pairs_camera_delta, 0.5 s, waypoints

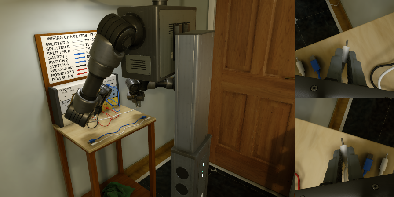R -64 45 1530, 15 64 75, 97 5 -24, 11. L -356 130 1263, -53 82 19, -19 -33 93, 11. Base. Camera 656, -3 -94 -35

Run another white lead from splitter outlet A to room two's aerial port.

R: position x=-43 y=-73 z=-15 rotation rx=-0.5 ry=-26.4 rz=-9.8 grip=-11 | L: position x=-44 y=-105 z=+18 rotation rx=+0.9 ry=+27.9 rz=+10.5 grip=-11 | base forward=+0 left=+0 turn_left=+0.0
